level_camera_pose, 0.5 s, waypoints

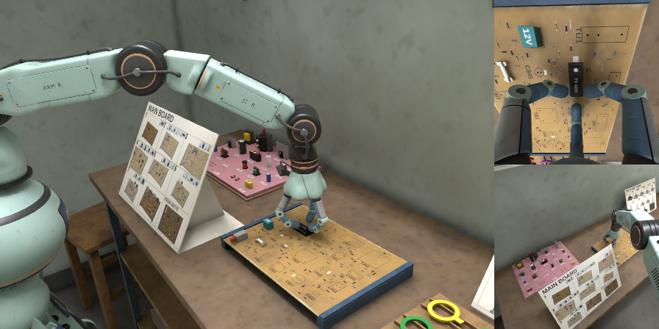R 83 578 931, -2 100 1, 100 2 5, 28, tips 0 -22 133, 19 11 133, -19 11 133. Base. Camera 626, -4 40 92, 100 9 0
R521644483498600501600502505028t500500500i500500500m500500500 B500500500

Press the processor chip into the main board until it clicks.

R519644485499600501600500505016t500506500i496497500m505497500
